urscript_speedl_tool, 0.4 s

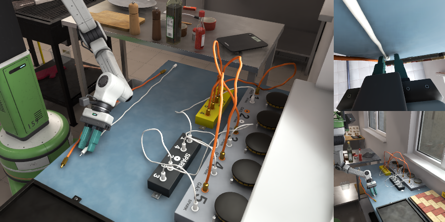R -261 702 713, -31 62 -73, 92 -1 -39, 24. Base. Camera 721, 0 61 79, 100 -1 0

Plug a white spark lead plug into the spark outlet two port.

speedl(in_tool([0.000, 0.000, 0.000, 0.00, 0.00, 0.00]), a=5)
rq_move(254)
set_base([0.000, 0.000, 0.000])
